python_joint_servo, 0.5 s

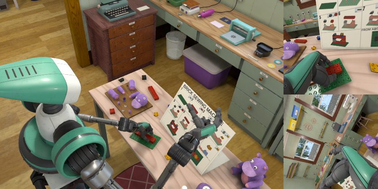R joints 22 37 36 122 70 -72 95, 450 -364 531, 59 79 13, 79 -55 -26, 96, tips 15 -12 123, 23 106 124, 6 106 125, -10 40 69, -21 39 62. L joints 20 12 -54 100 -12 -72 88, 434 -48 25, 17 -37 -91, -93 -38 -2, 13, tips 16 -29 123, 16 -68 125, 7 -45 63, -10 -43 56, -22 -42 51. Torso joints 307. Base. Camera -124 -786 1254, 41 59 -69, 82 -58 -1
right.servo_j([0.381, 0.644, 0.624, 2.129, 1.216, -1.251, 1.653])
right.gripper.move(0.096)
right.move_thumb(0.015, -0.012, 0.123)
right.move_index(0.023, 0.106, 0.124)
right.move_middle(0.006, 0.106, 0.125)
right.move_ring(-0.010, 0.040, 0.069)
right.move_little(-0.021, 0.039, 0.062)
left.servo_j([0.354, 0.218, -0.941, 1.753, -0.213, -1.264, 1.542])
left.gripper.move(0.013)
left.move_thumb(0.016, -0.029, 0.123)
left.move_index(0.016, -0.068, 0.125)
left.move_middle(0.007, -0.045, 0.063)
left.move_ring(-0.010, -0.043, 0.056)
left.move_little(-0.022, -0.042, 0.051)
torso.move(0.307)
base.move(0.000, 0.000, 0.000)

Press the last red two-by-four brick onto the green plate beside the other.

right.servo_j([0.383, 0.645, 0.623, 2.128, 1.216, -1.251, 1.654])
right.move_middle(0.005, 0.106, 0.125)
right.move_ring(-0.010, 0.040, 0.067)
right.move_little(-0.021, 0.039, 0.060)
left.servo_j([0.350, 0.220, -0.933, 1.759, -0.207, -1.263, 1.539])
left.gripper.move(0.001)
left.move_thumb(0.020, -0.069, 0.104)
left.move_index(0.022, -0.026, 0.103)
left.move_middle(0.007, -0.045, 0.062)
